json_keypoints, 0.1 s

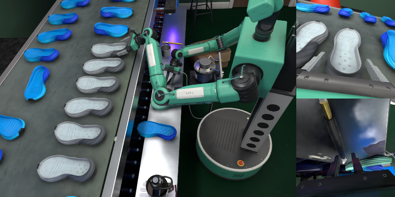R 547 -22 725, 9 70 -71, -99 14 1, 31. L 809 86 1072, 87 27 -41, 29 -96 0, 110. Base. Camera 151 981 1920, 32 -53 -78, -92 -38 -11
{"right": {"points": [536.1, -105.9, 810.6, 572.3, -26.0, 724.9, 522.2, -18.9, 725.3]}, "left": {"points": [703.8, 53.4, 1120.5, 827.7, 23.6, 1071.9, 789.6, 147.4, 1071.5]}, "base": [0.0, 0.0, 0.000]}

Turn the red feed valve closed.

{"right": {"points": [511.1, -155.8, 825.7, 549.0, -68.9, 747.9, 499.1, -61.4, 748.3]}, "left": {"points": [675.2, 43.9, 1149.1, 799.2, 14.0, 1100.6, 761.0, 138.2, 1100.3]}, "base": [-0.1, -0.1, 0.000]}
